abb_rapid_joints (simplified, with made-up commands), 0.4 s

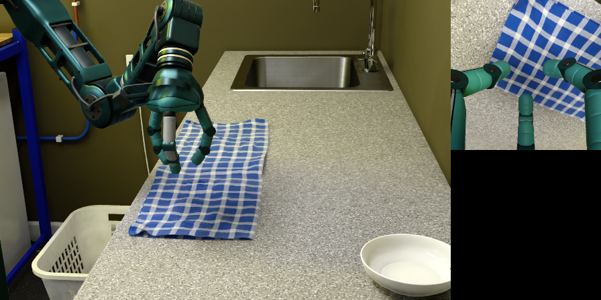R joints 74 41 99 -39 -112 -140, 148 -482 1037, 0 -2 -100, 74 68 -1, 43, tips 0 -28 153, 26 15 153, -26 15 153. Torso joints 691. Camera -425 -1362 1432, 57 75 -34, 79 -62 -3
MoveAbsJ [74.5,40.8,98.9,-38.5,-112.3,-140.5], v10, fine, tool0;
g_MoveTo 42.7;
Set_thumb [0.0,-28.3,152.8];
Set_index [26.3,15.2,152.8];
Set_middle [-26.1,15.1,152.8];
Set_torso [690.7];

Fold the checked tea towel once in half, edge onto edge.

MoveAbsJ [63.1,35.8,106.7,-36.2,-112.0,-144.9], v300, fine, tool0;
g_MoveTo 26.9;
Set_thumb [0.0,-21.3,151.3];
Set_index [17.1,9.9,150.3];
Set_middle [-17.0,9.8,150.3];
